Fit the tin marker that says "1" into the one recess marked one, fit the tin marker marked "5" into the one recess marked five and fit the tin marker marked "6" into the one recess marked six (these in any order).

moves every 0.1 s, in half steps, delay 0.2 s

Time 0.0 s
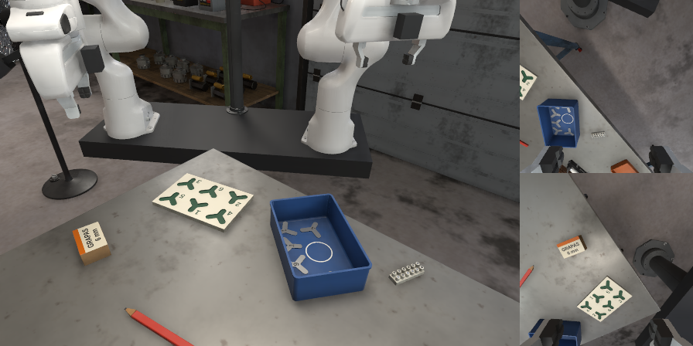C534 R424560384505600497477504597080e388484499 L557548405499600499598501522080e563483525

hold
R483498504 L494506490484490504500
R454496511 L485514478458472510500
R434492514 L472526464444458516500
R432494515 L458538446444452523460
R437496513 L452550432456450528460
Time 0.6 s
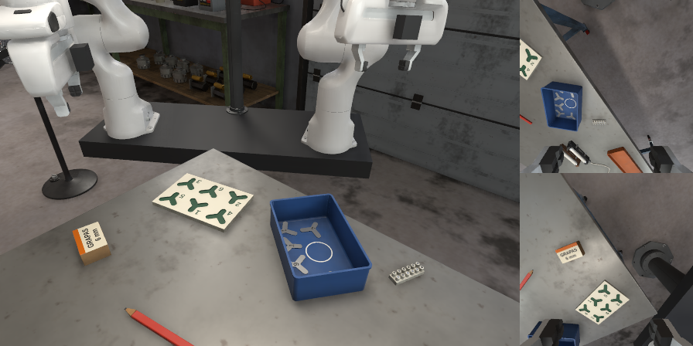C534 R415559387505600497477504597080e386483503 L554551400495596473591515537080e562485532

R434496514 L448554431465452530469
R432494513 L446556428476454529500
R434496516 L444558428486456529500
R451496512 L442558429497456528500
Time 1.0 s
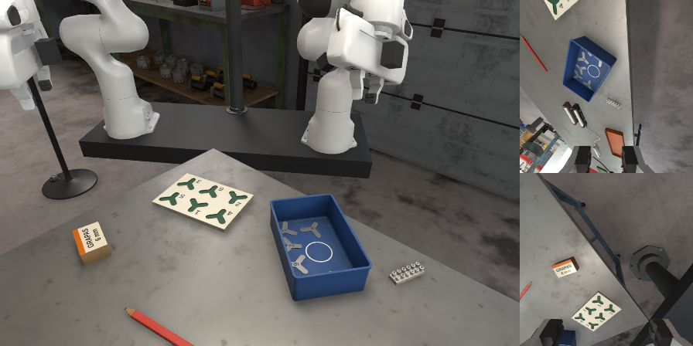C534 R401558390505600497477504597080e384482508 L543562385491585447566545560028e558481518

R480498505 L444560430508456527500
L446558430516458525500
R501500498 L449556435526458521500
L449552441533458517500
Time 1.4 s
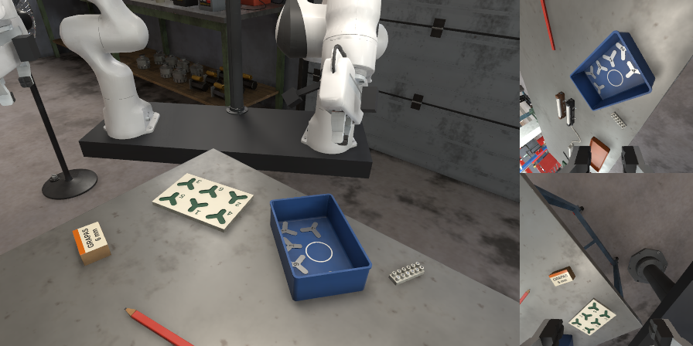C534 R394557391505600497477504597080e382481510 L531575369492586449532551580028e553480493

L452550444542456513500
R500500500 L461544453552454507500e524538391
L472532466560456499500
L484518481549468496500
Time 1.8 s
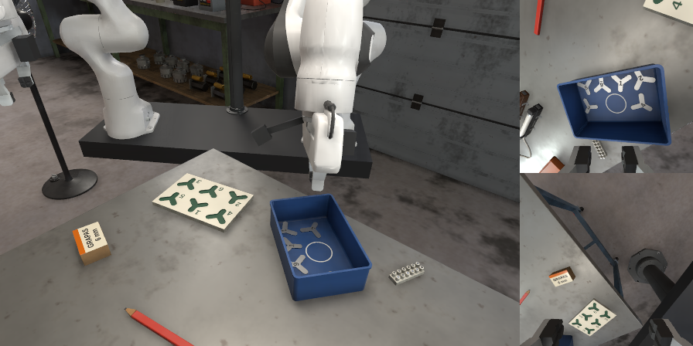C534 R395557391505600497477504597080e382481510 L521586358497597477497522597028e557486469

L491508494523486498500
hold
L500498500
L501500498500500500500
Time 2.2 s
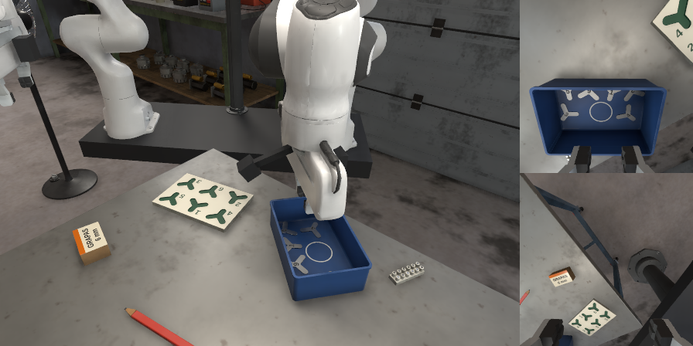C534 R395557391505600497477504597080e383481510 L519588355500600500482500598028e558492459

hold
hold
L499500502500502500534
hold
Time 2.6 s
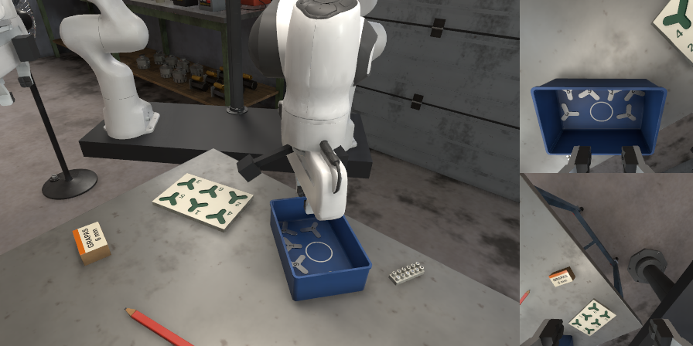C534 R394557391505600497477504597080e382481510 L519588355500600500482500598028e559492459

L500500500
hold
hold
hold
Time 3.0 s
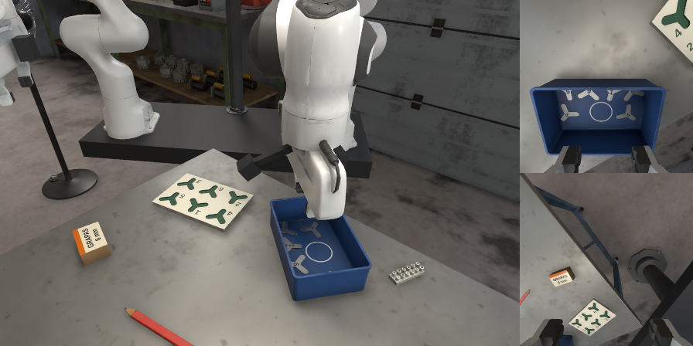C534 R395557391505600497477504597080e382481510 L519588355500600500483500599062e559492459

L495510511504500501500
L489532534514500504500
L483554556522500504500
L481564565528500505500
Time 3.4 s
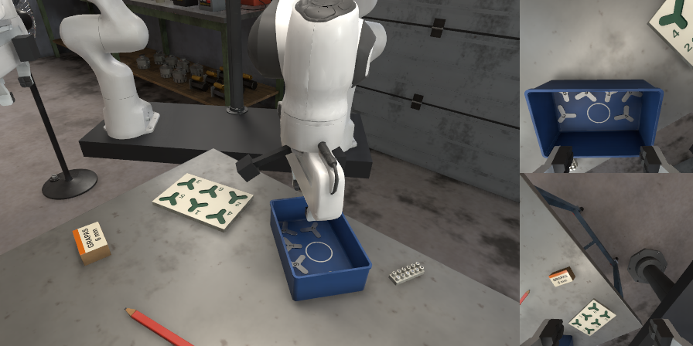C534 R395557391505600497477504597080e382481510 L517591359499600505483495598062e559492458

L479562565528500505500
L483556556522500504500
L487546544518500503500
L492538531514500502500
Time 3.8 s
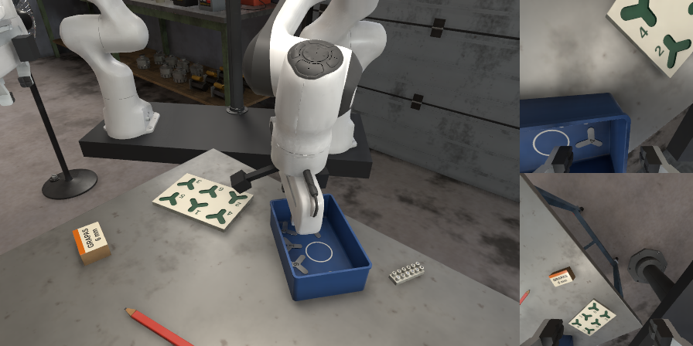C534 R395557391505600497477504597080e382481510 L513605372496597523483476596062e559495455

L495530517508500502500
L498522508
L499512502
hold
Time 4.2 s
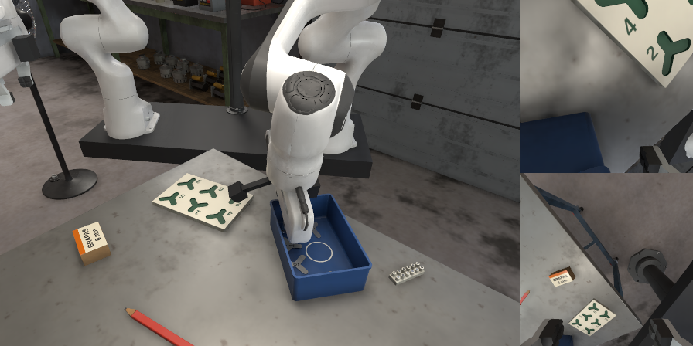C534 R395557391505600497477504597080e382481510 L512612377495595530484470594062e559497452

hold
L500504500
L502506499
L506506500500506500500
L515506498500514500500
L523506498500518500500
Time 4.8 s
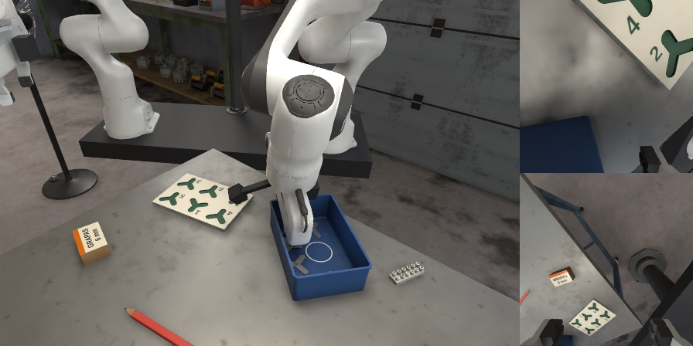C534 R394557391505600497477504597080e382481510 L512612377495596529484470594061e559497452

L528506497498516499500
L521508497496500499500
L509508496496480499500
L503508495499470498500
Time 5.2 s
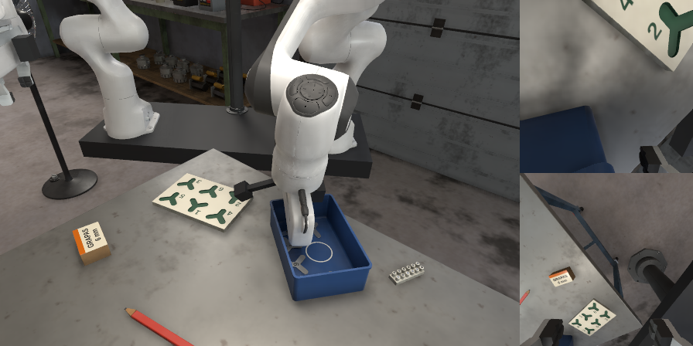C534 R395557391505600497477504597080e382481510 L516612376498596527495473596062e560496453

L499506496501468498500
L495506495500466500500
L495506495500468500500
L498506493500478500500
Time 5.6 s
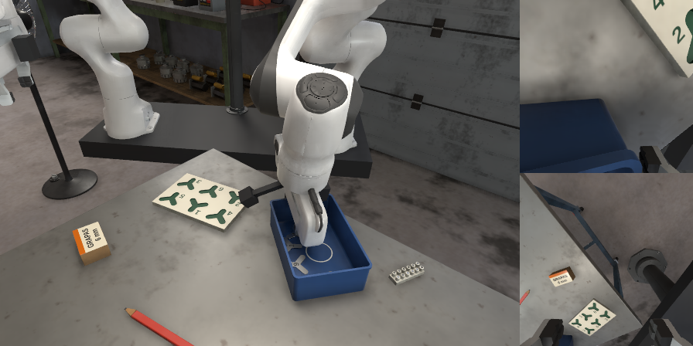C534 R395557391505600497477504597080e382481510 L516613375493597523474476593062e560496453

L500506494500488500500
hold
hold
hold
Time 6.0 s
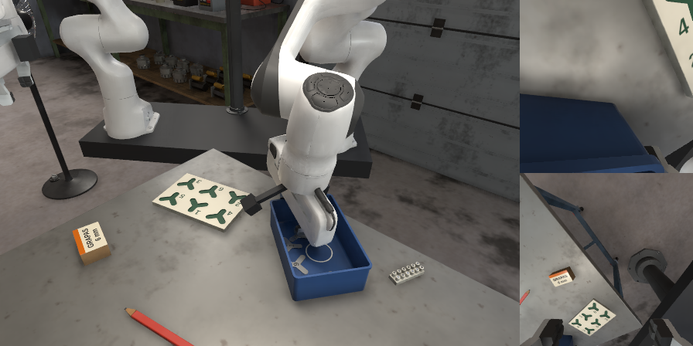C534 R395557391505600497477504597080e382481510 L516613373490597521461477589061e560496453

L502496499
L502484499
L501456496500502500500
L501434490496506499466
L503438466490518497500
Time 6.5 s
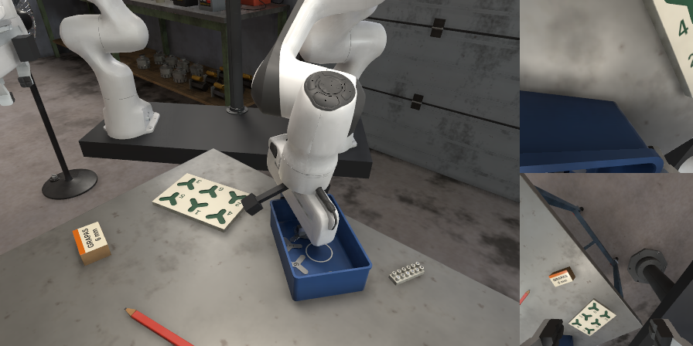C534 R395557391505600497477504597080e382481510 L516610373490597522461476589062e559494455

L506462444485528496500
R501502498 L509506442485528494500
L505536456487522495500
L502534476493514496500
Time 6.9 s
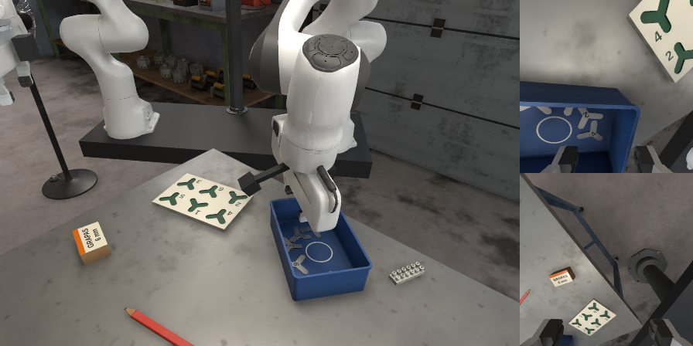C534 R395557391505600497477504597080e383481510 L517600364495599514475485596031e559495455

hold
hold
hold
hold
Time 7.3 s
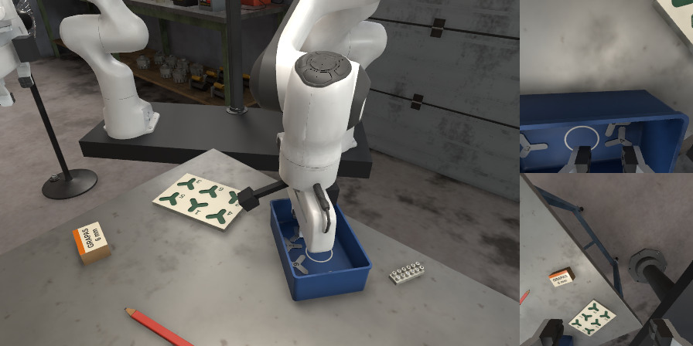C534 R395557391505600497477504597080e382481510 L518604360499599510483490598028e559497452

hold
L496520507504506501500
L492538516508512502500
L494542517508510502500
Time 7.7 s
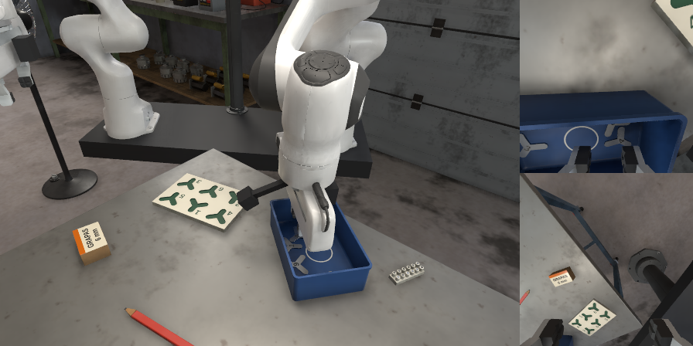C534 R394557391505600497477504597080e382481510 L518605360499599510483490598028e559497451

L496530509504506501500
L499522502502502501500
L500516500
hold
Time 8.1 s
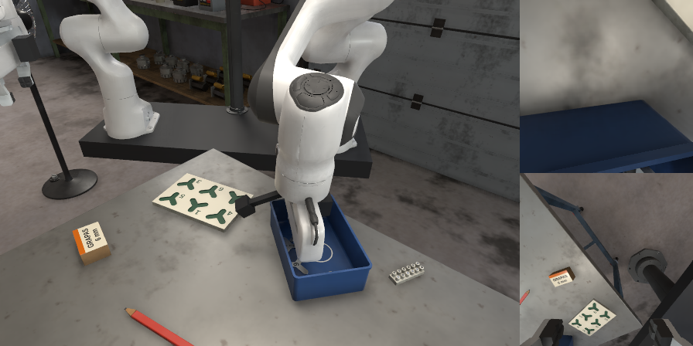C534 R395557391505600497477504597080e383481510 L516613363498599515490485598028e559500448

hold
L500502500
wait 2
L500504500
L500506500
L498506501500494500500
L498506501502486501500
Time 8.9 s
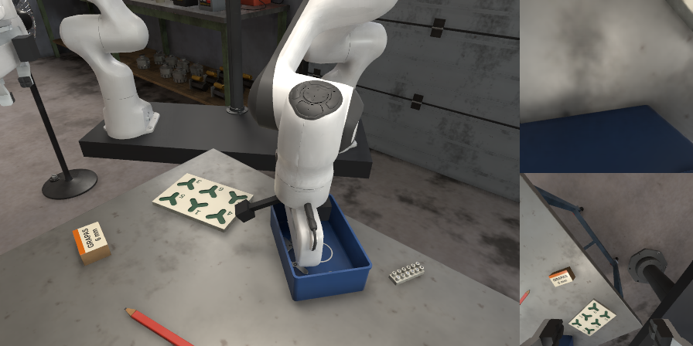C534 R394557391505600497477504597080e382481510 L516614363498599515490485598028e559501447

L496506501502480501500
L496506501502476501500
L495506503502478501500
L495504505504482501500
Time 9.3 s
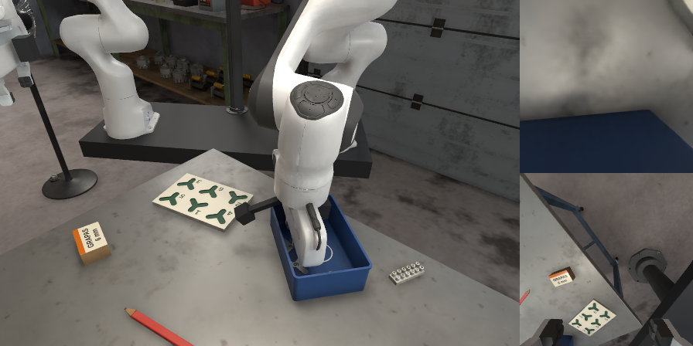C534 R395557391505600497477504597080e382481510 L516614363496599515479485597028e559500448

L495504505506488502500
L493504504508494502500
hold
L497504503504500501500
